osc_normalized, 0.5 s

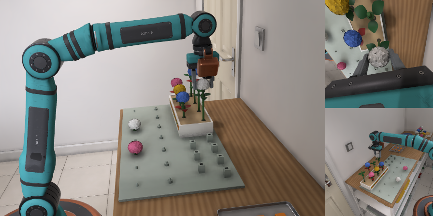R 736 64 204, 0 0 -100, 100 7 0, 52. Camera 572 -1054 595, 1 92 -39, 100 -3 -7

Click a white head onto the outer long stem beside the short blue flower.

[0.001, 0.002, 0.009, 0.000, 0.000, 0.000, -0.30]
